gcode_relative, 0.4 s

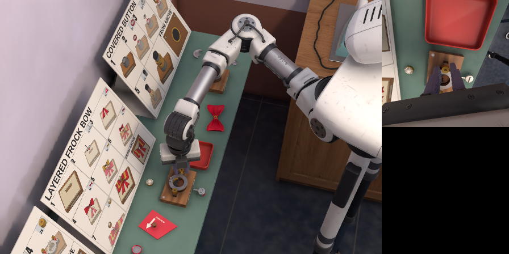R 566 266 54, 0 -1 -100, -73 -69 1, 21. Base. Camera -22 979 1550, 36 -46 -81, -81 -59 -2

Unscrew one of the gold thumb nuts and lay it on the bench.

G91 G1 X-0.1 Y0.0 Z-0.1 A0.1 B-0.6 C-50.1 S20.7
